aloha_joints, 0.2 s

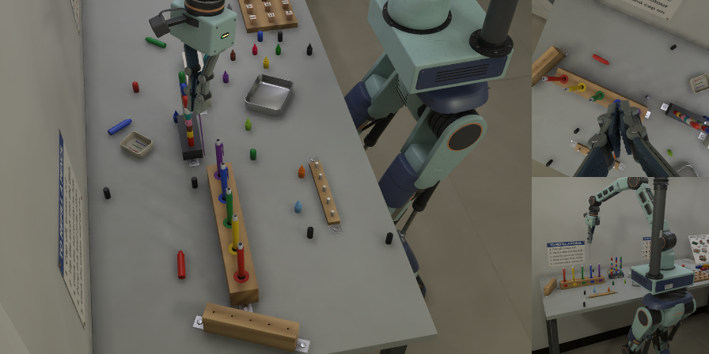R joints -22 26 2 87 2 56 -14, 554 241 1099, 16 12 -98, 59 -80 0, 2. Torso joints 398. Base. Camera 648 1128 1921, -16 -63 -76, -97 24 0
[-0.385, 0.456, 0.033, 1.523, 0.038, 0.971, -0.241, 0.01, 0.398, 0.000, 0.000, 0.000]

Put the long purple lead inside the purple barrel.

[-0.384, 0.458, 0.033, 1.521, 0.038, 0.970, -0.242, 0.00, 0.398, -0.039, 0.002, 0.002]
